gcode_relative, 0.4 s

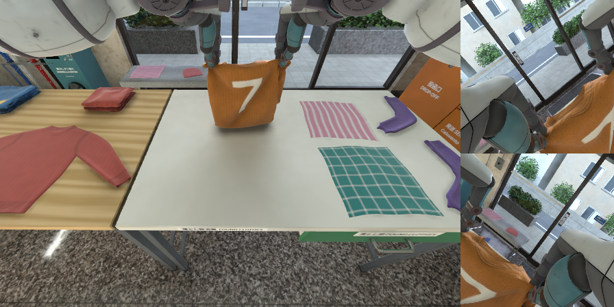R 777 -144 1087, 29 7 -96, 93 20 30, 0, tips 20 46 153, 27 64 154, 7 62 154. L 777 51 1085, 28 -6 -96, -94 20 -28, 0, tips 21 -45 153, 30 -61 155, 5 -59 154. Base. Head 0 48. Camera 244 0 1276, 67 0 -74, 0 -100 0

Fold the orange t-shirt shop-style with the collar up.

T1 G91 G1 X42.1 Y-0.2 Z43.7 A0.8 B-3.2 C-0.1 S0.4
T2 G91 G1 X42.5 Y0.2 Z42.8 A-0.7 B-3.6 C-0.1 S0.0
